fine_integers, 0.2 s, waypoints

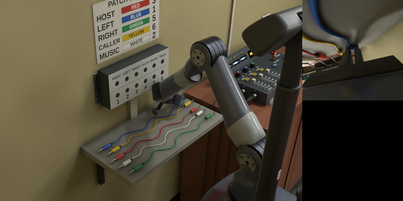R 586 -183 16, 24 -73 -64, 96 27 5, 12. Camera -412 912 953, 62 -58 -53, -68 -73 0
58584,-18295,1593,14369,18461,-6166,1242

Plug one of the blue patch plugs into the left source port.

58446,-18243,2583,14321,18524,-6083,42
